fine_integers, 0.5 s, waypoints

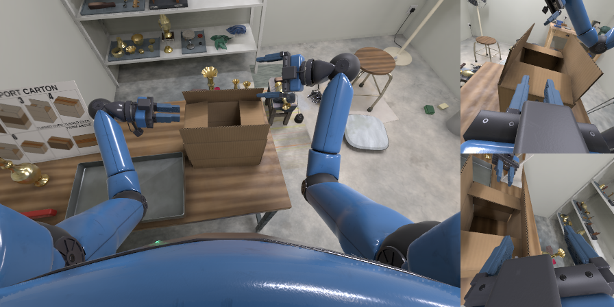R 607 -98 343, 31 86 -41, 76 3 65, 94. L 546 181 247, 11 -97 -20, -99 -13 5, 30. Base. Head 0 62. Camera 95 -1 806, 47 0 -88, 0 -100 0
60668,-9826,34294,-13146,-20801,-15553,9357,54554,18059,24735,14775,-12440,11484,3004,0,0,0,-11,10807

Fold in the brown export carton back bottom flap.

60665,-12426,28294,-12919,-21124,-15897,9357,50751,15463,24735,13578,-12950,11650,3004,6,7,-5,-15,10805
